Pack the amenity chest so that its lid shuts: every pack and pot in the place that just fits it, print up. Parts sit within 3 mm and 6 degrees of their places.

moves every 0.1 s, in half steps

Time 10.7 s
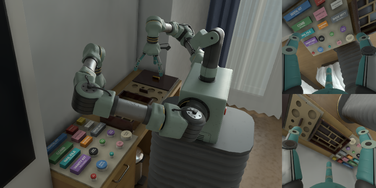C532 R523673594500600500465500406142t500418647i571541647m429541647e572638638 L458682521500600500535500594142t500582647i571459647m429459647e462632451

R502498496 L502498496t500499500i498501500m502501500
Li496502501m504502501
Lt500492503i485509505m515509505
Lt500491503i485509505m515509505
Lt500492502i485509504m515509504
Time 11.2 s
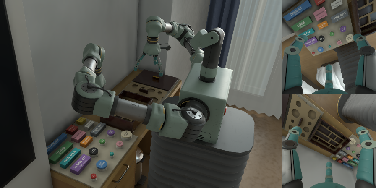C532 R523673594500600500465500406142t500418647i571541647m429541647e572638638 L458682521500600500535500594122t500574649i558467651m442467651e462632451

Lt500495501i485509503m515509503
Lt500496500i484509501m516509501
Lt500495501i484509501m516509501
Lt500494500i485509499m515509499
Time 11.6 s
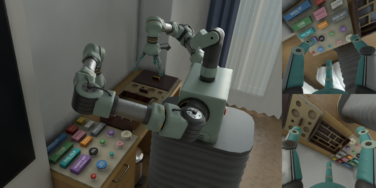C532 R523673594500600500465500406142t500418647i571541647m429541647e572638638 L458682521500600500535500594091t500568650i540477653m460477653e462632451

Lt500494500i485509498m515509498
R500496497 Lt500494500i485509498m515509498
Lt500492499i485508496m515508496
Lt500491499i486508496m514508496
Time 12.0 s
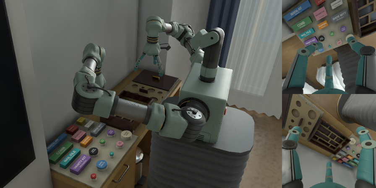C532 R523673594500600500465500406142t500418647i571541647m429541647e572638638 L458682521500600500535500594057t500559650i522487650m478487650e462632451

Lt500491498i487507496m513507496
Lt500491498
Lt500492498
hold
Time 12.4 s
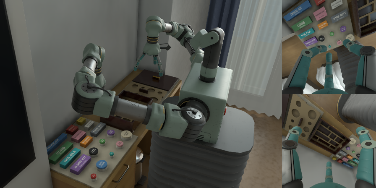C532 R523673594500600500465500406142t500418647i571541647m429541647e572638638 L458682521500600500535500594035t500548647i512493647m488493647e462632451

hold
L502496496
L504496495
hold
L502496496
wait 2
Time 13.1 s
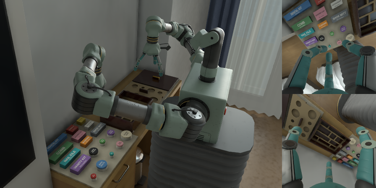C532 R523673594500600500465500406142t500418647i571541647m429541647e571638638 L458682520500600500535500594033t500547647i512493647m488493647e462632450

hold
R498502501500488500500t500505500i496498500m504498500
R496506505500472500500t500512500i490494500m510494500
R492514513500454500500i490494500m510494500
R489518518500438500500t500509499i491495499m509495499
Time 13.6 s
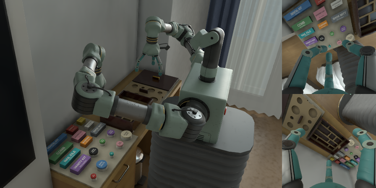C532 R522674595500600500475500403127t500428647i562536647m438536647e572638638 L458682520500600500535500594033t500547647i512493647m488493647e462632451

R485522524501424502500t500506500i491495500m509495500
R483526525501414502500t500505500i490495500m510495500
R481528529501408502500t500506500i490494500m510494500
R481530529501406502500t500507500i490494500m510494500
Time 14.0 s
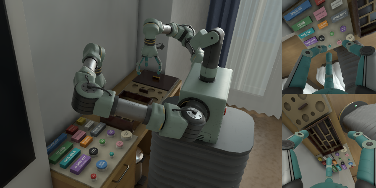C532 R520678599500600500517500401106t500436647i551530647m449530647e574639639 L458682520500600500535500594033t500547647i512493647m488493647e462632451

R481530529500404500500t500508500i490494500m510494500
R481530529500404500500t500508500i490494500m510494500
R481530529500402500500t500508500i490494500m510494500
R481530529501402502500t500508500i490494500m510494500
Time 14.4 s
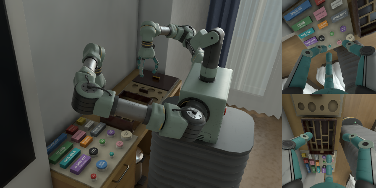C532 R517683604500600499563499422081t500446647i539523647m461523647e575640639 L458682520500600500535500594033t500547647i512493647m488493647e462632451

R481530529501402502500t500509500i489494500m511494500
R481528529501404502500t500510500i489494500m511494500
R483526528501410502500t500512500i489494500m511494500
R483524525501418502500t500512500i489494500m511494500
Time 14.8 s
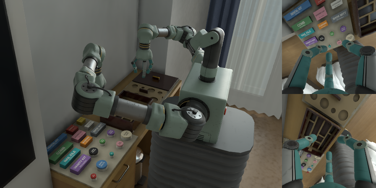C532 R514688609500600500593500463054t500458647i527516647m473516647e576640639 L458682520500600500535500594033t500547647i512493647m488493647e462632450

R487520520500430500500t500512500i495497500m505497500
R489516516500444500500t500512500i495497500m505497500
R494510509500464500500t500512500i497498500m503498500
R498504504501480502500t500502499i495497498m505497498
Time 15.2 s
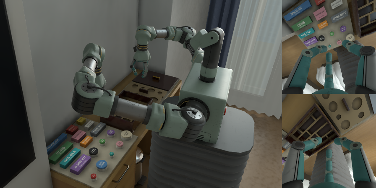C532 R512691612500600500600500495033t500473647i520512647m480512647e576641639 L458682520500600500535500594033t500547647i512493647m488493647e462632450

Rt500508497i486492494m514492494
Rt500502499i498499499m502499499
Rt500509498i493496497m507496497
Rt500499502i507504503m493504503
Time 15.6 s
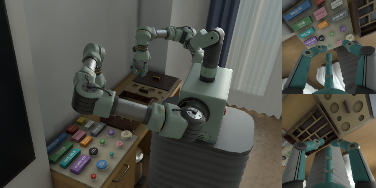C532 R511691612500600500600500499019t500478645i513508644m487508644e576641640 L458682520500600500535500594033t500547647i512493647m488493647e462632450

Rt500499501i501501501m499501501
Rt500498502i506503503m494503503
R501494494
R502494493
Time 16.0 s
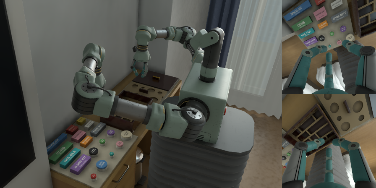C532 R511691612500600500600500499025t500478647i517510646m483510646e576641640 L458682520500600500535500594033t500547647i512493647m488493647e462632450

Rt500501500
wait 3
L503498498
L503498498502502499500
L507498500503504498500
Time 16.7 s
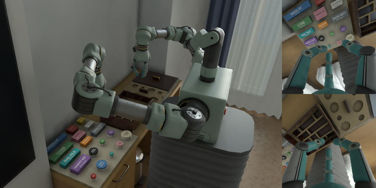C532 R511691612500600500600500499026t500479647i518510647m482510647e576641639 L458682520500600500535500594033t500547647i512493647m488493647e462632450

L510500500506508495500
L514502502507512492500e499504496
L516502505510516490500e500502493
L522502509513518488500e500500490
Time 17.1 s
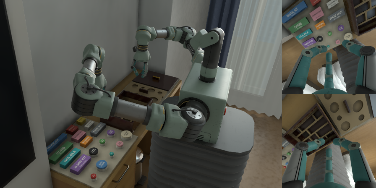C532 R511691612500600500600500499026t500479647i518510647m482510647e576641639 L460682521503600503540496591033t500547647i512493647m488493647e462632450

L526500511516520485500e499506488
L530500513520524483500e498510484
L534498515523526481500e497514482
R500496497 L539496519529528479500e497512480
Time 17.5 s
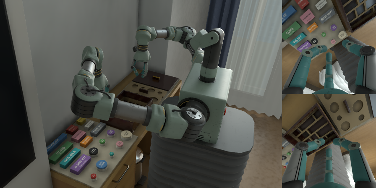C532 R512691612500600500600500499026t500479647i518510647m482510647e576641639 L464683524512599511550484585033t500547647i512493647m488493647e462633447

L541492522533528478500e498512477
L545486524537528475500e498514477
L547480527541528475500e498514474
L550472530545526474500e498516474
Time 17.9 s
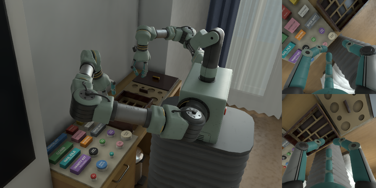C532 R511691612500600500600500499026t500479647i518510647m482510647e576641639 L471681528527593525559463572033t500547647i512493647m488493647e462635443

L548466531550524473500e499516468
L548458534555522474500e501514467
L543448535558518474500e501516467
L539436536563512474500e501518464
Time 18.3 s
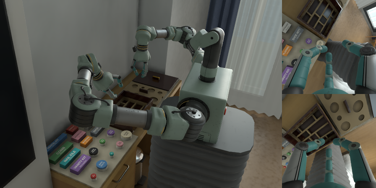C532 R511691612500600500600500499026t500479647i518510647m482510647e576641639 L479675534543578544560438551033t500547647i512493647m488493647e462636438

L529426536565506474500e501522464
L519418536567498473500e501524462
L505412534567490476500e503522460
L490408530568482477500e505520459
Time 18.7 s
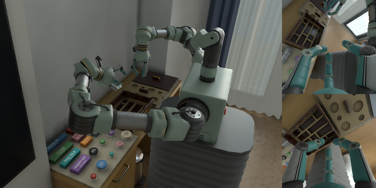C532 R511691612500600500600500499026t500479647i518510647m482510647e576641639 L483663541553553566551417525033t500547647i512493647m488493647e462639432

L472406526566474478500e506520458
L453408520563468478500e506524458
L432410513559458479500e506528458
L414420504553450481500e508526457
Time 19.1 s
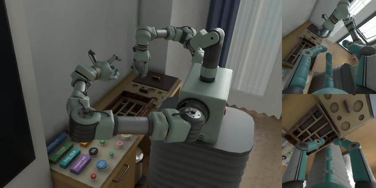C532 R511691612500600500600500499026t500479647i518510647m482510647e576641639 L477648546546521586539408502033t500547647i512493647m488493647e463641426

L399432495544444482500e509526456
L386450485536438481500e511526457
L380470479527438475500e510528460
L385490479517440465500e507530472
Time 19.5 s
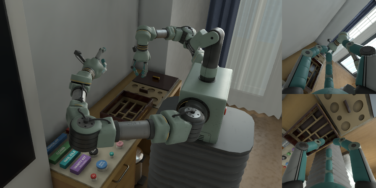C532 R511691612500600500600500499026t500479647i518510647m482510647e576641639 L460638545518498598530405492033t500547647i512493647m488493647e465644418

L394508484508446447500e502534486
L406518490502452426500
L414524492498454407500
L424532489495452396500e498502507
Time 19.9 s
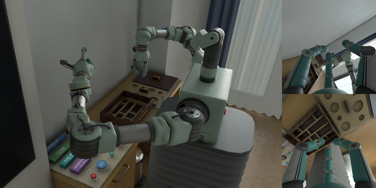C532 R511691612500600500600500499026t500479647i518510647m482510647e576641639 L443640543489494599499400494033t500547647i512493647m488493647e465648416

L435542483491452390500e498498507
L449558475488450390500e499492506
L465572469486452391500e499490506
L480582463483452396500e499488506
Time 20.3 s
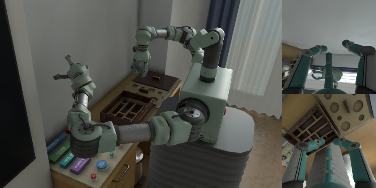C532 R511691612500600500600500499026t500479647i518510647m482510647e576641639 L433649541466512593446416491033t500547647i512493647m488493647e465647416

L491590454479452401500e499488506
L497598442470454413500e500488503
L500608426462456426500e502490496
L502610409454460437500e504490492
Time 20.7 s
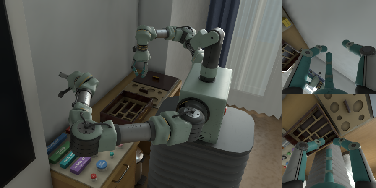C532 R511691612500600500600500499026t500479647i518510647m482510647e576641639 L430664533458543580415450482033t500547647i512493647m488493647e466646416

L509610398449466448500e506488488
L517602392445472453500e506488488
L527590393446478458500e504494492
L533580393447482459500e504494492
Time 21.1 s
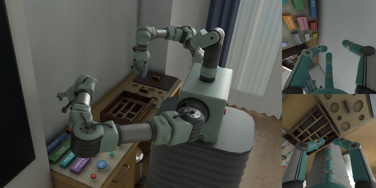C532 R511691612500600500600500499026t500479647i518510647m482510647e576641639 L432682516461573557408468478033t500547647i512493647m488493647e467645413

L540568396450486463500e504496492
L543558401454490465500e504496492
L547546405456494468500e504496492
L546536411460496470500e504496495
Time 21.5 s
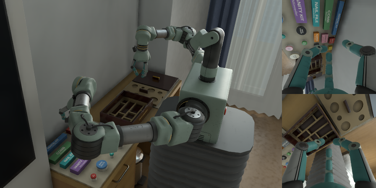C532 R511691612500600500600500499026t500479647i518510647m482510647e576641639 L439693500474590534404481478033t500547647i512493647m488493647e468644411

L544528418463498473500e502496499
L541522425465500473500e502496496
L540516433468502477500e500498500
L538510440473502480500e502498496
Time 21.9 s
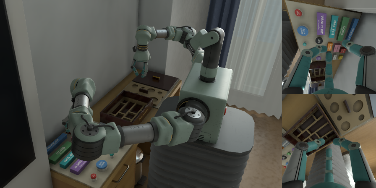C532 R511691612500600500600500499026t500479647i518510647m482510647e576641639 L445697488487598516402491480033t500547647i512493647m488493647e469643410

L532506446477504482500e502496499
L528504454481504484500e502498496
L523502461483504488500e500500500
L519500469487502490500e500500500
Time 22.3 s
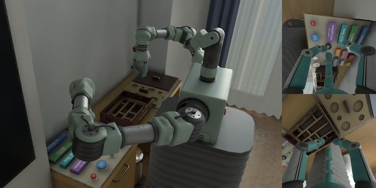C532 R511691612500600500600500499026t500479647i518510647m482510647e576641639 L450698480496600505402497483033t500547647i512493647m488493647e469643408

L515500476490502493500e498502504
L511498482492502493500
hold
hold
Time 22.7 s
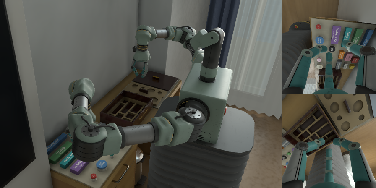C532 R511691612500600500600500499026t500479647i518510647m482510647e576641639 L452699477500600501401500484033t500547647i512493647m488493647e470643408

hold
hold
B500499500
B501492497
